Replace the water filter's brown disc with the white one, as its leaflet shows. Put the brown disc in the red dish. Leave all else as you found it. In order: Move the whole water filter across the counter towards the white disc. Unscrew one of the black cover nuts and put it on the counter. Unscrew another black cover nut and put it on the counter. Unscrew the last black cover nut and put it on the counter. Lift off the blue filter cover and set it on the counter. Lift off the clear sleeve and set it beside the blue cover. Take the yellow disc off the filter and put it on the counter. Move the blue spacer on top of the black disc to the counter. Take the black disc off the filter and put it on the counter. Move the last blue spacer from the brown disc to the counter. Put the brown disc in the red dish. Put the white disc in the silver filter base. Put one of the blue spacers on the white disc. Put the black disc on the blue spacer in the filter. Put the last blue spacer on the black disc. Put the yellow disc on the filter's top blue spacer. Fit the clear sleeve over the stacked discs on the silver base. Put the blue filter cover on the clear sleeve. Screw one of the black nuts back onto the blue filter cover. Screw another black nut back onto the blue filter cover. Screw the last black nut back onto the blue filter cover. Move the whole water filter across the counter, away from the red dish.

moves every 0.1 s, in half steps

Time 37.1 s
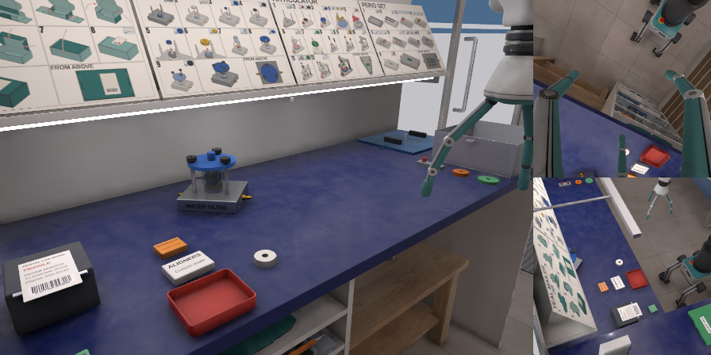C521 R586557372500600500420500439175t500404700i583548700m417548700e674497369

R501498496
R501492496
R501482496e500500502
R501466496e500490500
R499452496502500500500e500478498
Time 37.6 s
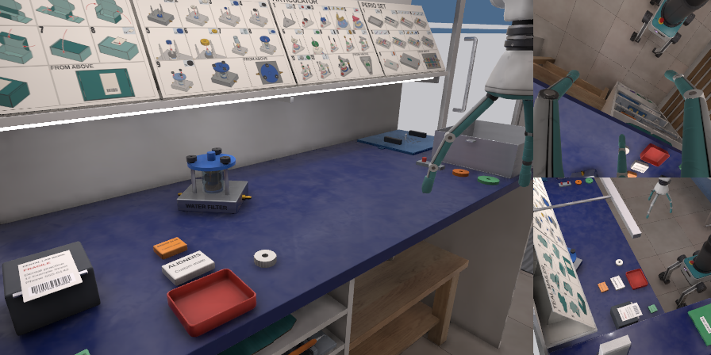C521 R586554372500600500420500439175t500404700i583548700m417548700e674497369

R501442494e499466496
R499432496e497458493
R498430498e497456493
R498436498e497456493
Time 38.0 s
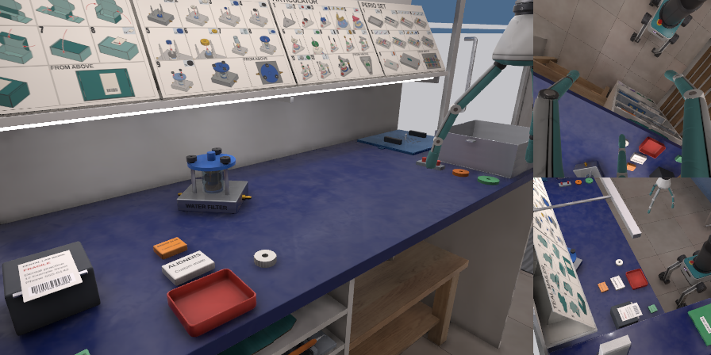C521 R586543371500600500420500440175t500404700i583548700m417548700e673489368

R498446498e499460496
R499446496e501460496
R501446496e500458498
R501444496e501456496
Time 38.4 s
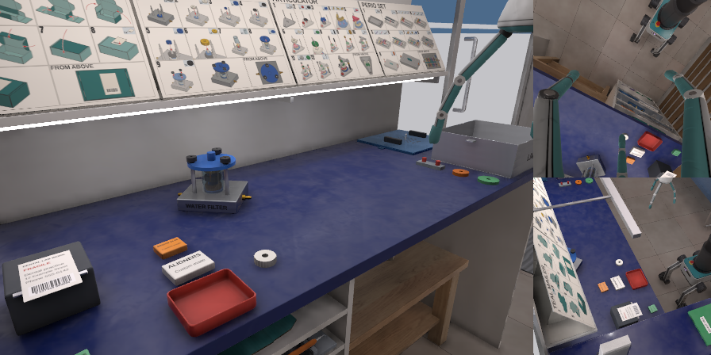C521 R586534372500600500420500439175t500404700i583548700m417548700e672482367

R500450498e500462498
R498452498e500464498
R498456498e500466500
R498452498e500462500
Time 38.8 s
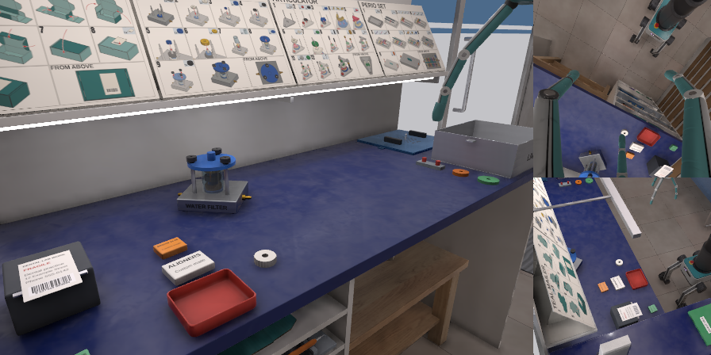C521 R586526372500600500420500439175t500404700i583548700m417548700e672475366

R498448498e500460500
R498446498500500500500e500460500
R501454496e500466502
R501466496e501474504
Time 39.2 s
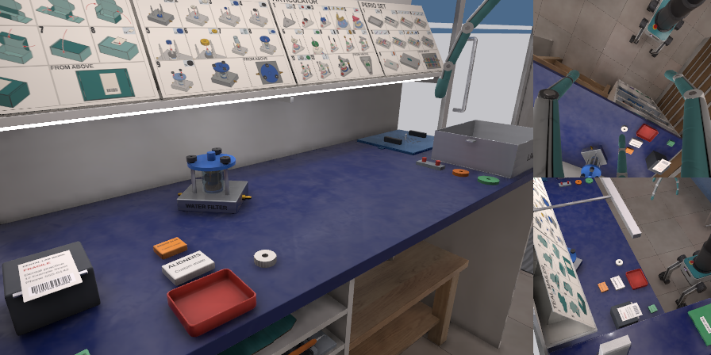C521 R586517372500600500420500439175t500404700i583548700m417548700e672468366

R501478496e501488504
hold
hold
R498496498
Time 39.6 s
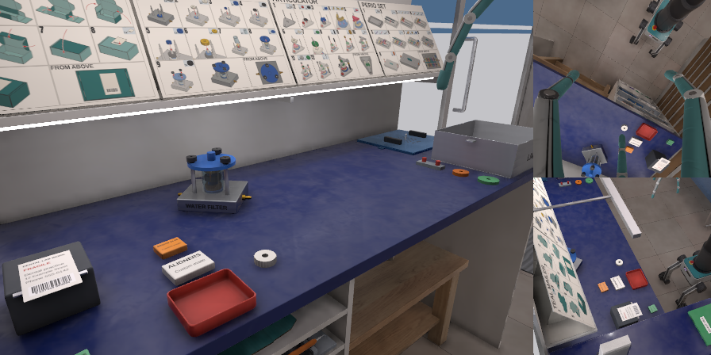C521 R586515372500600500420500439175t500404700i583548700m417548700e671466366

hold
hold
B501500500
B505502500
B513505500
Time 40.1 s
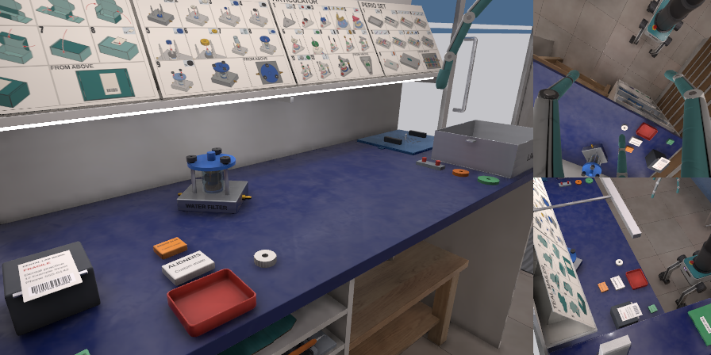C521 R585515372500600500420500439175t500404700i583548700m417548700e671466367

B523508500
B532511500
B540515500
B547517500
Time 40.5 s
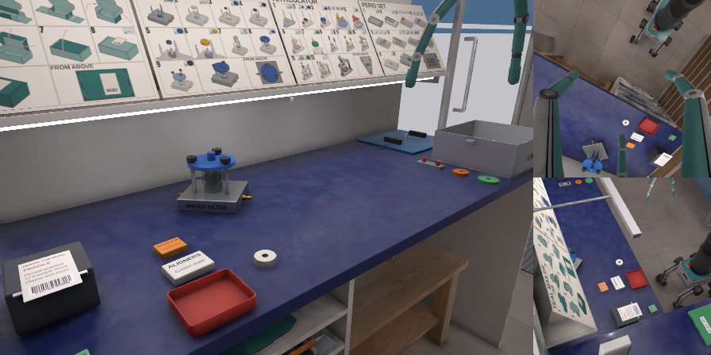C521 R575515379500600500420500439175t500404700i583548700m417548700e659466374

B553519500
B558521500
B563523501
B567524501
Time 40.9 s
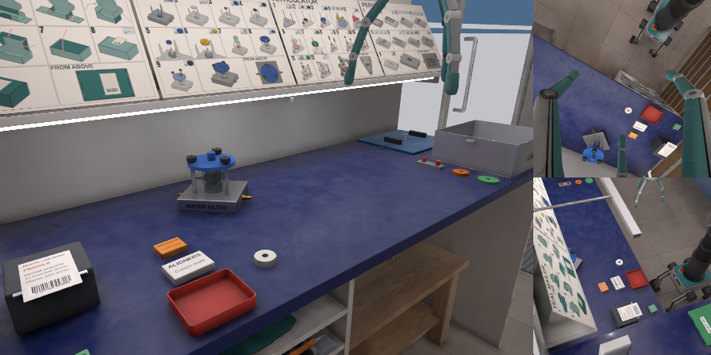C521 R557515391500600500420500439175t500404700i583548700m417548700e639466387

B569524500
B570524500
B570525500
B569525501
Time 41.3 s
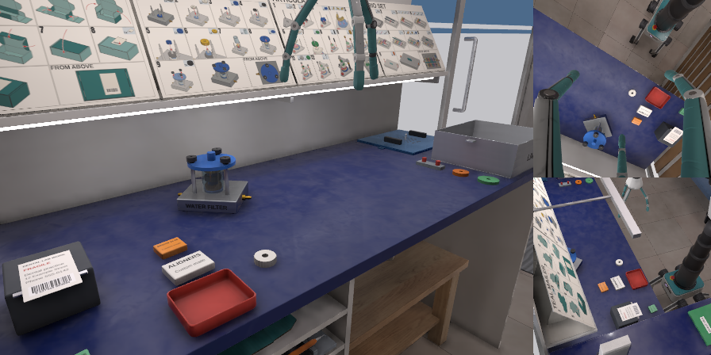C521 R528515409500600500421500439175t500404700i583548700m417548700e614466404

B566524501
B562522500
B557520500
B551518500
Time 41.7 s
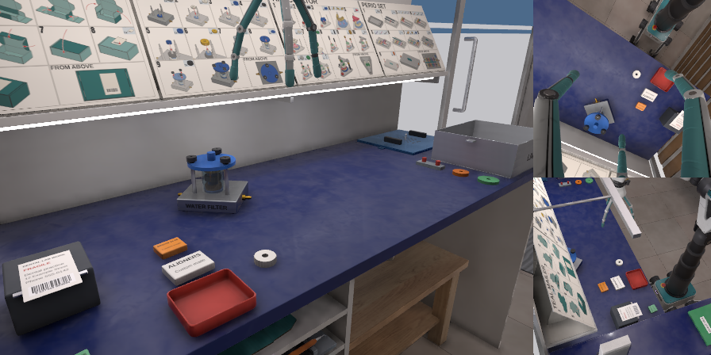C521 R505515424500600500421500439175t500404700i583548700m417548700e591466419

B545516501
B537514500
B529511500
B520507500
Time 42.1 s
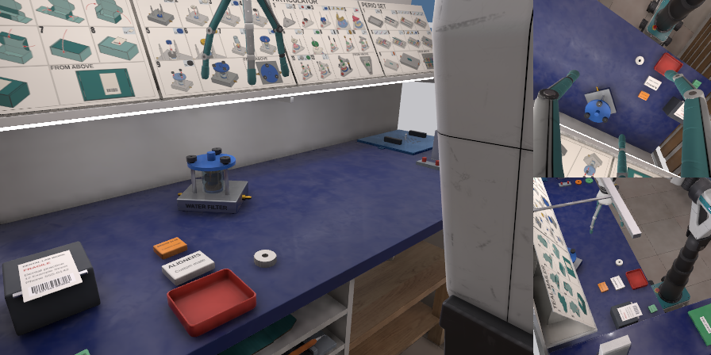C521 R490515433500600500421500439175t500404700i583548700m417548700e577466428

B512504500
hold
hold
hold
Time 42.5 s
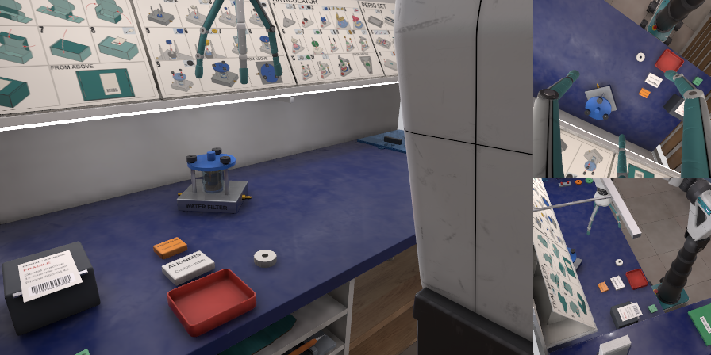C521 R488515435500600500421500439175t500404700i583548700m417548700e574466430

hold
hold
hold
hold
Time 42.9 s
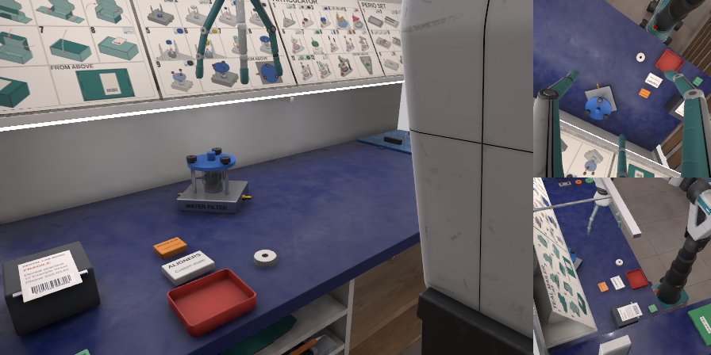C521 R488515435500600500421500439175t500404700i583548700m417548700e574466430

hold
hold
R498510502500512500500
R498526510500526500500
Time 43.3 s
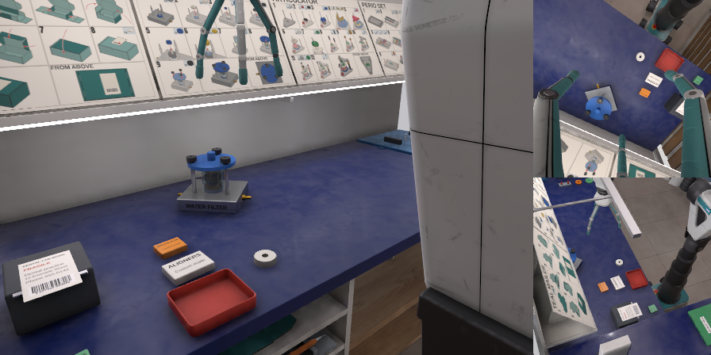C521 R488516435500600500419500442175t500404700i583548700m417548700e574466429

R496552524500538500500
R496570534500546500500
R495584540500550500500
R494584542500552500500
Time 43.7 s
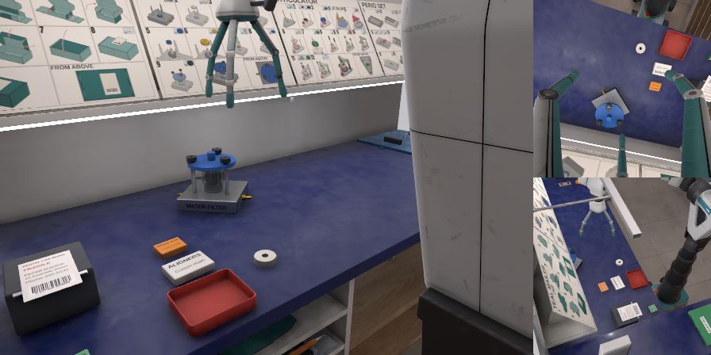C521 R487528441500600500406500466175t500404700i583548700m417548700e574471431

R494570533500546500500
R496552524500540500500
R496528511502526500500
R498512502
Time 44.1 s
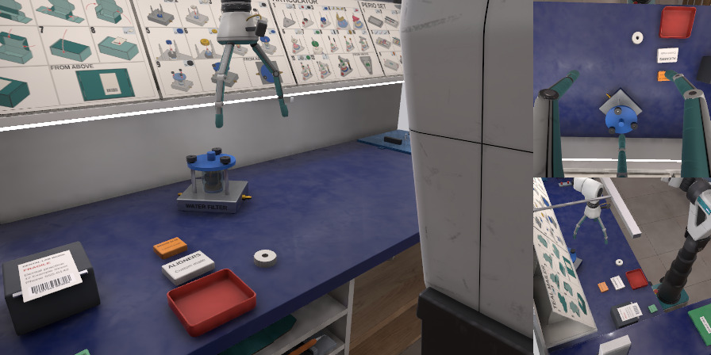C521 R486537446500600500401500487175t500404700i583548700m417548700e573476431

hold
R501498496
hold
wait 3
R499496494
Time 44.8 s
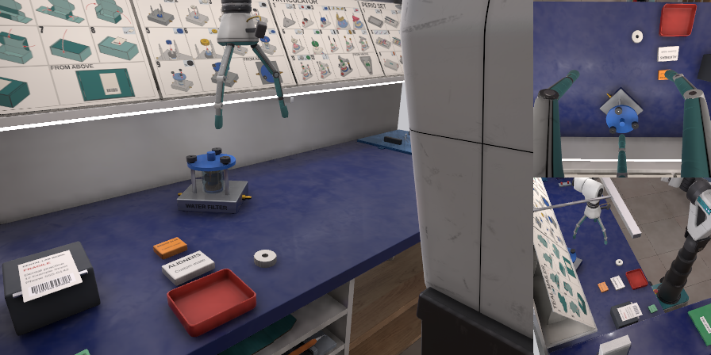C521 R486537446500600500401500488175t500404700i583548700m417548700e574476431

R499494492
hold
R499496494
hold
hold
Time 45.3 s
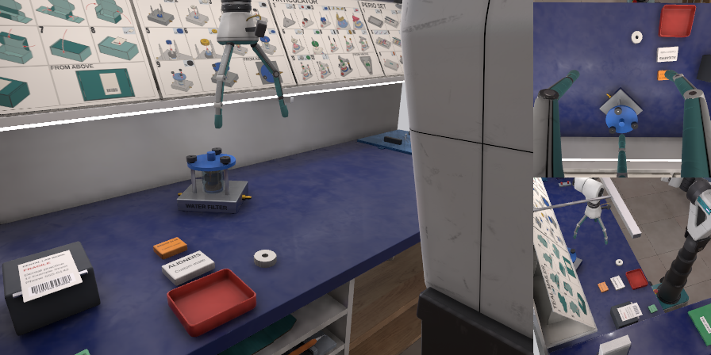C521 R486537445500600500401500488175t500404700i583548700m417548700e574476431

R495514503507500505500t500504500i497498500m503498500
R490530508514500511500t500509500i492495500m508495500
R487548514525500519500t500512500i490494500m510494500
R487556516532500524500t500511500i490495500m510495500
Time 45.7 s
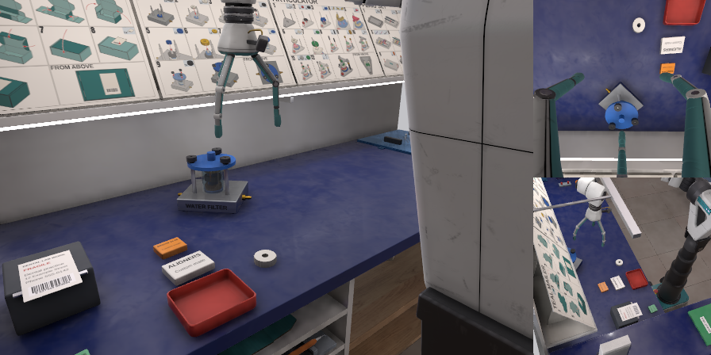C521 R484543448493599510401494488157t500415700i574542700m426542700e576477432

R485562516537500529500t500511500i490495500m510495500
R485564516537500529500t500511500i490495500m510495500
R485554514532500526500t500501500i499499500m501499500
R486546508527498521500t500515501i482489502m518489502
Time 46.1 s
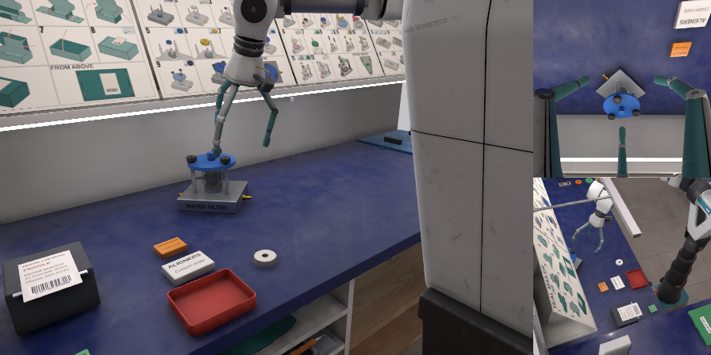C521 R481553453478593530403481485138t500424700i565538700m435538700e585482433

R488536508523498517500t500502500i499499500m501499500e527600499
R490536508521500516500t500503499i498499499m502499499e528642493
R491548515527502521500e530676481
R490556523532502524500e534660470
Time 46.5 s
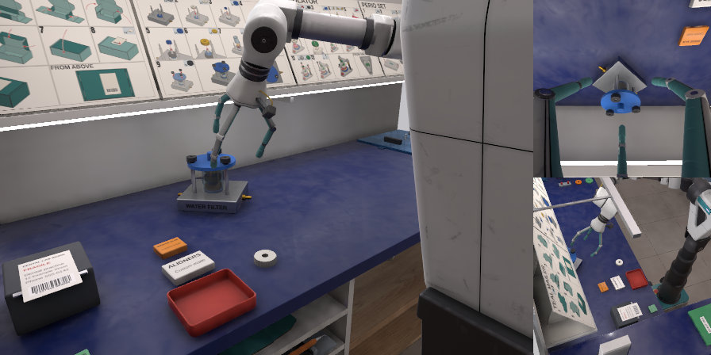C521 R478560456468585542405473481128t500430699i561535700m439535700e589502432

R483560525531502522500e526632468
R475556534523500517500e511588474
R461550548
R453544558
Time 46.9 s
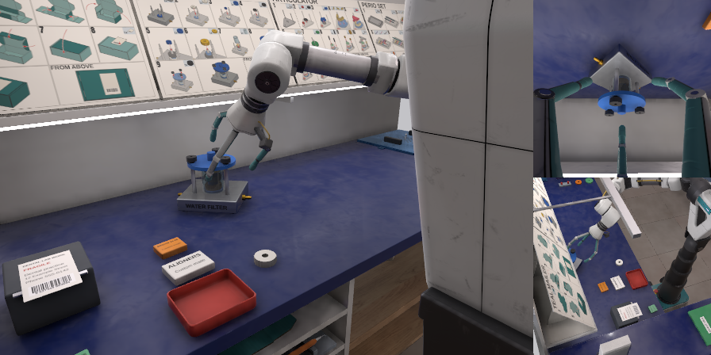C521 R474569462461576551408468478128t500430699i561535700m439535700e591520427

R451536558
R456528553
R466520539
R478514529
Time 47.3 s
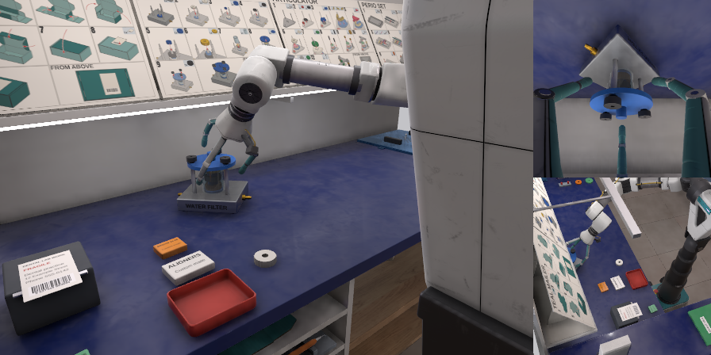C521 R466575473461576552408467478128t500430699i561535700m439535700e584522426

R487508514
R495502505
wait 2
Rt500501500
Rt500507500i495497500m505497500
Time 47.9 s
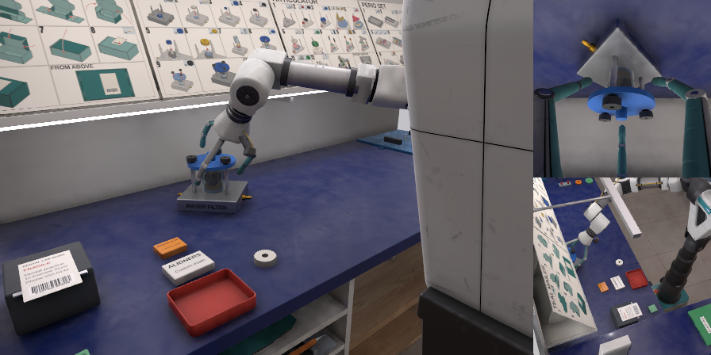C521 R465576474460576552408467478128t500430699i561535700m439535700e582523426

Rt500512500i490494500m510494500
Rt500513500i490494500m510494500
Rt500513500i490494500m510494500
Rt500513500i490494500m510494500
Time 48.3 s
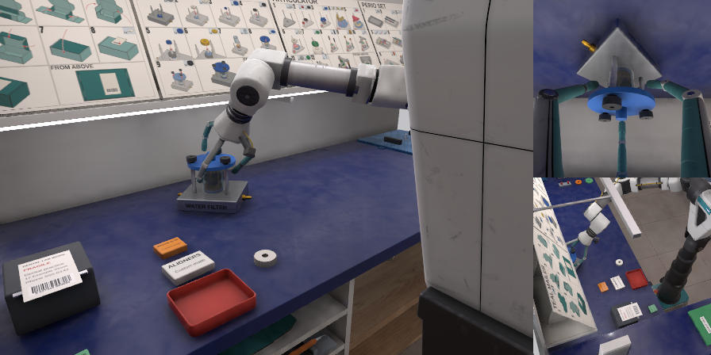C521 R465576474460576552408467478100t500445699i550529700m450529700e582523426

Rt500512500i490494500m510494500
Rt500512500i490494500m510494500
Rt500500501i490494500m510494500
Rt500498500i490494500m510494500
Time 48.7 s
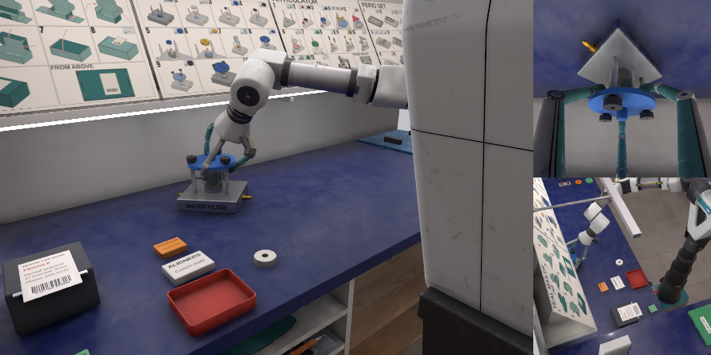C521 R465576474460576552408467478073t500456700i537521700m463521700e583523426

Ri490494500m510494500
Ri489494500m511494500
Rt500501500i495497500m505497500
Rt500517497i483491495m518490494
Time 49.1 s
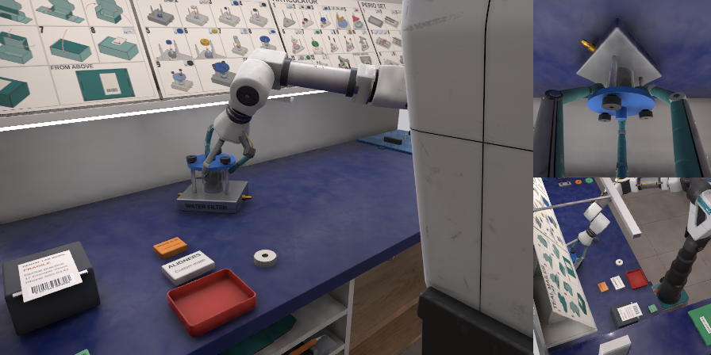C521 R464576474460576552408467478062t500453699i528515700m471516700e582523426

Rt500533493i467482487m535480486
Rt500541489i456476480m547472478
Rt500537490i459479482m548471477
R499488496502502500500t500534492m547470478
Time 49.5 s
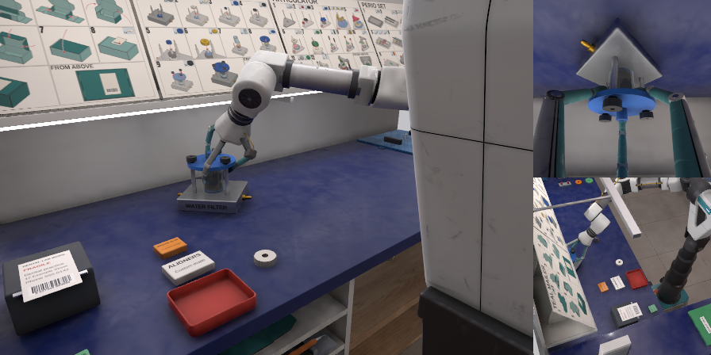C521 R465576474459574552409466477052t500462697i523513697m471517699e584523426

R499478496506502501500t500532492m546471479
R501468494511502504500i460480483
R501456494515502505500e513488505
R506450487515502505500t500531492i460478482m546473479
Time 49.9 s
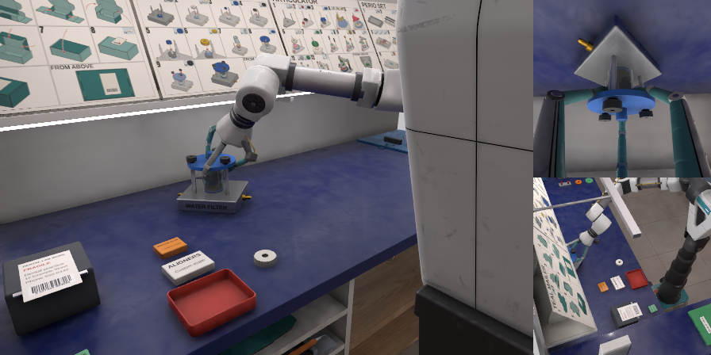C521 R464576474456571555410463476050t500464697i524511697m473516699e586524426

R516450479
R528456460
R537464442e536514492
R548458426e544532484
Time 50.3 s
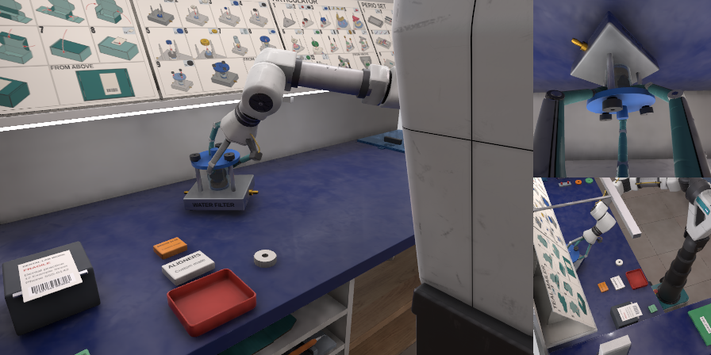C521 R468572470456569557410463476049t500464696i527507697m476516699e590524426

R555464421e547546476
R557466421e548546472
R557472425e546544472
R552476426e544542470
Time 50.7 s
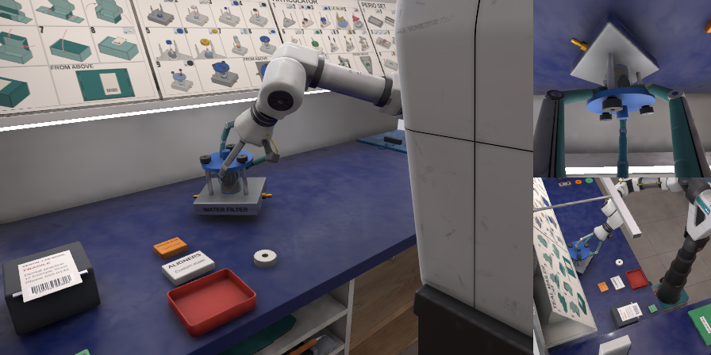C521 R477570458456569557410463475049t500464696i527507697m476516699e598532421

R552478428e542538471
R544484439e535532474
R531492453
R520500469
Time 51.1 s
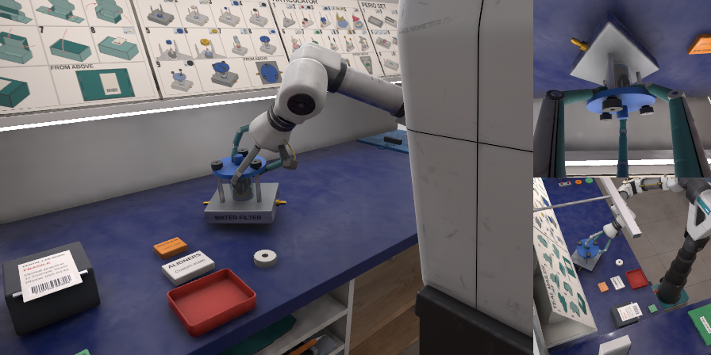C521 R485571448456569557410463476049t500464696i527506697m477516699e604539416

R510504481
R506504487504500499500e511518486
R505506487502500498500e505524483
R504506489501500496500e501524482
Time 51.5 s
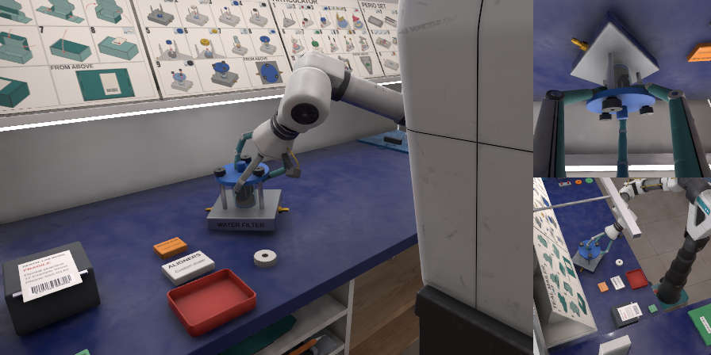C521 R486574446456569557410463476049t500464696i526507697m476515699e605542414

R504508489499500496500e499520486
R502508488
hold
Ri460481484m545476479
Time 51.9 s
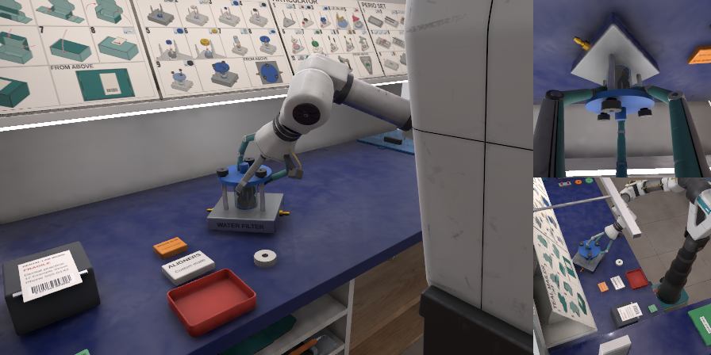C521 R487576446456570556410462477048t500464696i523508696m473514699e606544412

hold
Ri462480484m547478479
Rt500530493i464481484m545479480
R492512490501498494500t500514497i482491494m523489493
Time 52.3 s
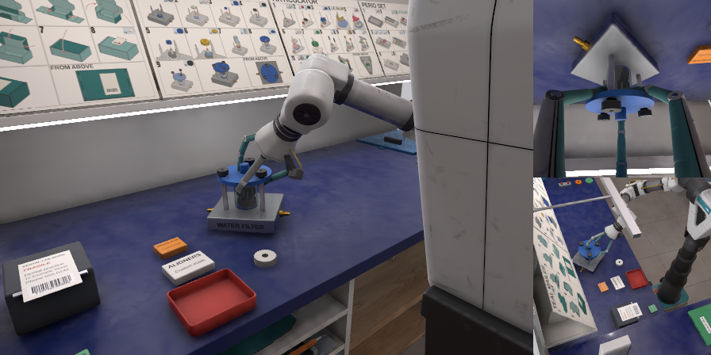C521 R487575446456570556410462477048t500463696i523508696m473514699e605544412

R492510490499498492500t500499500i500500501m500500501
R492506490498498491500m499501500
R492498490498500489500t500503500i502502501m500503500
R494496491496500489500t500506500i503502500m499502500
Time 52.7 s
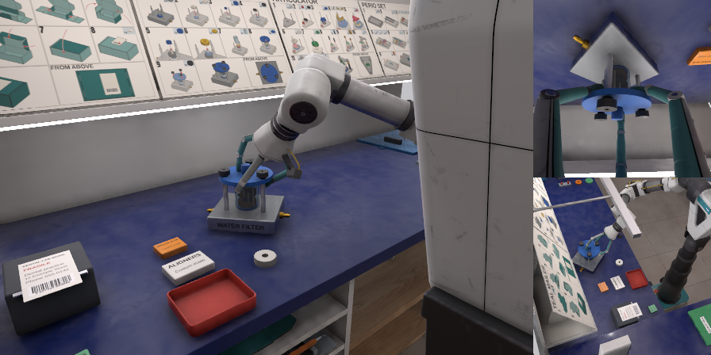C521 R486576446457572555410464477057t500453697i524508697m471514699e604545412

R496494491494500491500t500505499i503503500m497502500
R503492484494500491500t500499501i513510501m489508500
R513486476t500493502i518514502m485510500
R526480460t500487502i520515502m483511500
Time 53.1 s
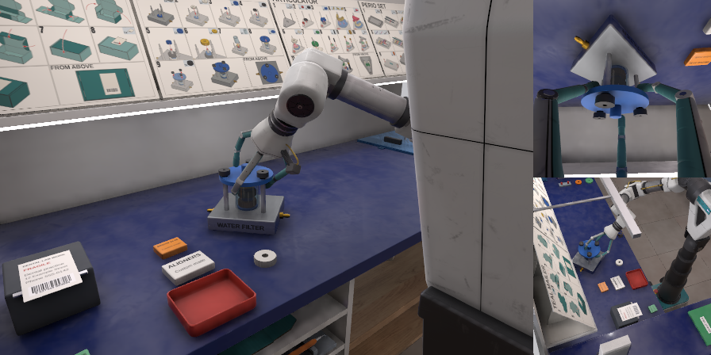C521 R487574445458574553409465478087t500442699i540520699m459523700e602544413

R539474442t500484501i518513501m484510500
R547478435497500493500t500480500i516511500m485510500
R546482439495500493500t500486500i513508500m488508500
R537478454488500490500t500498500e510480510
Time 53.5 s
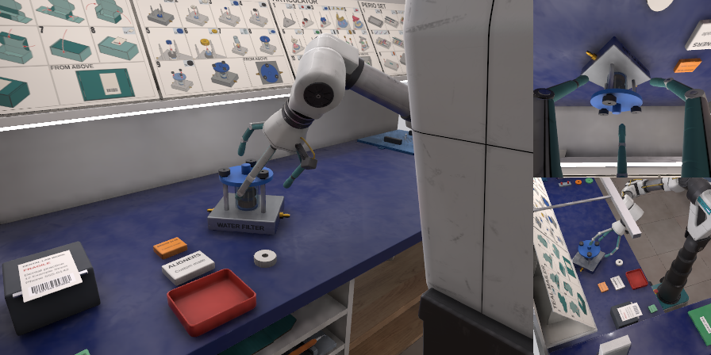C521 R494570435460575552408467478130t500422699i559534699m441534700e606543413

R526470468477500482500t500505500i503502500
R513460482468500474500t500507500i501501500
R506456491461500468500
R503452494459500468500
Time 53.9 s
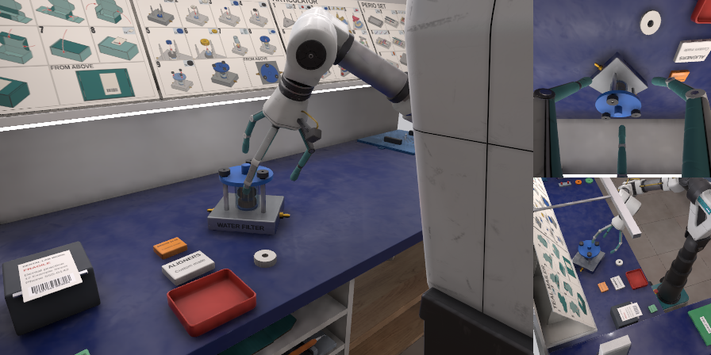C521 R498564431472589537404477483128t500429699i561535700m439535700e599539417

R501450496457500468500e420458534
R500450498457500468500e430440538
R498450500457500468500e443412544
R500452500463500471500e461400544
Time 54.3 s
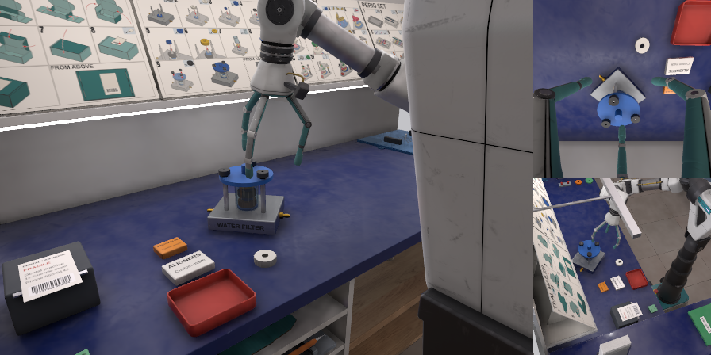C521 R499557430490599513401492487128t500429699i561535700m439535700e586529424

R502454500468500474500e475400538
R502464498477500482500e487420528
R500476498e501448516
R501488496e507474507
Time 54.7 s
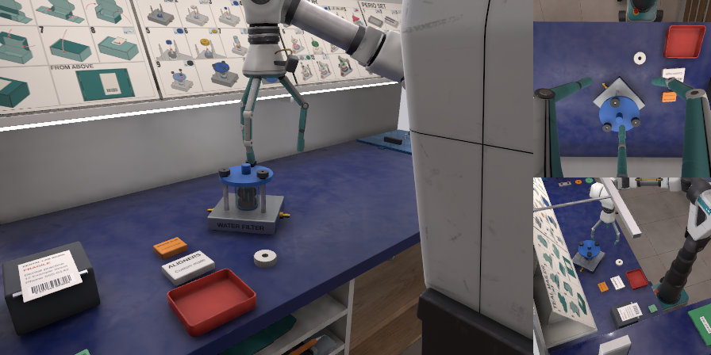C521 R500552429500600500401500488128t500429699i561535700m439535700e581514429

R501494496e508488503
hold
hold
hold
R500498498i499500500
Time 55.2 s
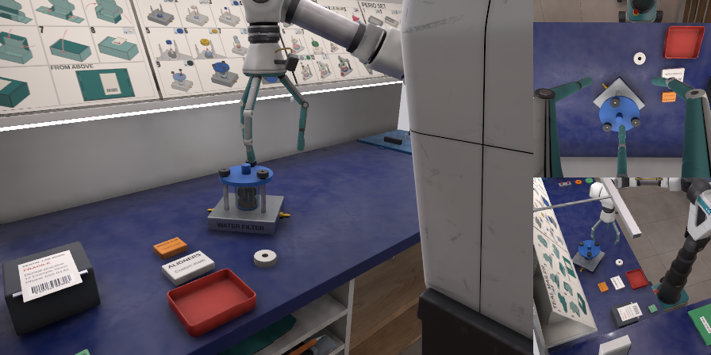C521 R500551429500600500401500488128t500429699i561535700m439535700e582513430

R497498508t500506500i495497500m505497500
R494498519t500512500i490494500m510494500e508486503
R490500531t500512500i490494500m510494500e511474506
R490502535t500512500i489494500m510494500e511464508
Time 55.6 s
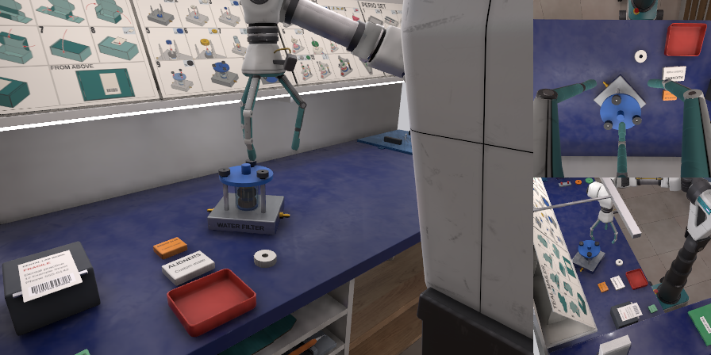C521 R499552432500600500401500488107t500440699i552530699m448530700e582511430

R492508533t500512500i489494500m510494500e511464508
R490514531t500512500i489494500m510494500e513470506
R491520525t500512500i490494500m510494500e513476505
R494526521t500512500i490494500m510494500e512488502
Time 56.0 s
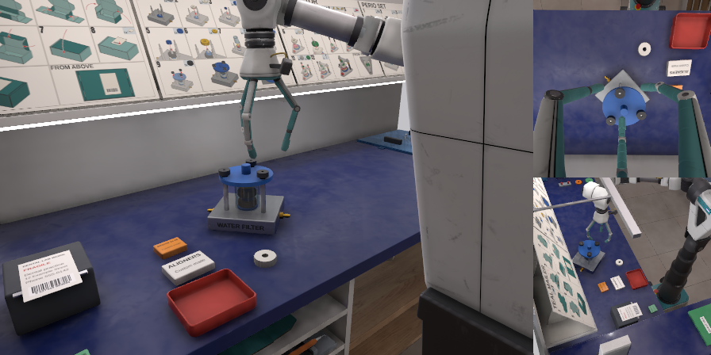C521 R498554438500600500401500488078t500455700i539522699m460523700e583505431

R495530513t500512500i490494500m511494500
R499532506t500512500i490494500m511494500
R498522502t500511500i490494500m511494500
R500512498t500505500i496498500m505497500
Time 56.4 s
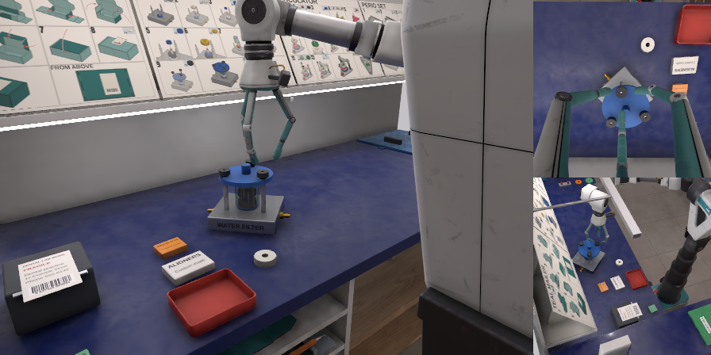C521 R497560441500600500401500488047t500471700i527515700m473515700e583505431

Rt500503500i496498500m505497500
Rt500508498i491495497m510495497
Rt500501500i498499500m502499500
hold
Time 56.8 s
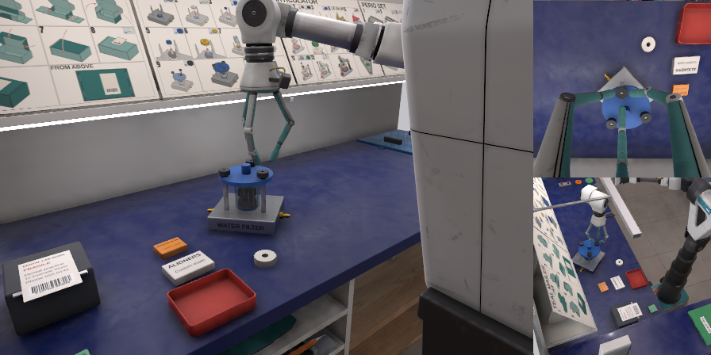C521 R497560441500600500401500488030t500478698i519511698m482511698e584506431

hold
R499516496t500502500i498499500m503498500
R501534496t500508498i491495497m510494497
R501546496t500502499i497498499m503498499
